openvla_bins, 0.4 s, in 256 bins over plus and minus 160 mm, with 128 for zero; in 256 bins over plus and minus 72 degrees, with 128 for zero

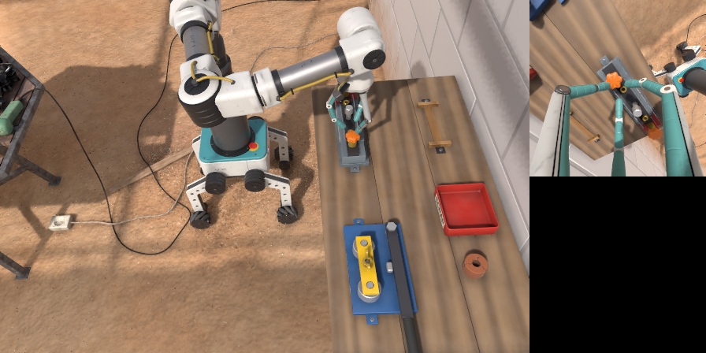R 232 -138 1199, 12 59 80, -40 -70 58, 34, tips 0 -23 198, 22 9 199, -18 14 199. Base. Camera 1865, -11 -59 -80

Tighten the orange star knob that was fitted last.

128 92 147 120 87 72 72 128 124 129 130 132 128 124 129 128 128 128 128
